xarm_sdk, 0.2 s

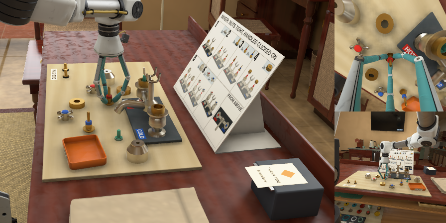R 564 -160 30, 0 0 -100, 17 -98 0, 19, tips 0 -15 199, 14 8 200, -14 8 200. Base. Camera 298 -1375 626, 31 83 -45, 94 -33 6
arm.set_servo_cartesian([564.3, -160.3, 30.3, 179.9, 0.0, 10.0])
arm.set_gripper_position(92)
arm.move_thumb(0.0, -15.1, 199.0)
arm.move_index(13.6, 8.1, 199.9)
arm.move_middle(-14.4, 8.1, 199.6)
base.move(0.0, 0.0, 0.0)

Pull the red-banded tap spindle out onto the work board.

arm.set_servo_cartesian([564.7, -160.3, 29.8, 179.9, -0.1, 10.0])
arm.set_gripper_position(128)
arm.move_thumb(0.0, -20.2, 199.5)
arm.move_index(17.6, 10.3, 199.1)
arm.move_middle(-17.9, 10.1, 199.0)
base.move(-0.1, 0.0, 0.0)
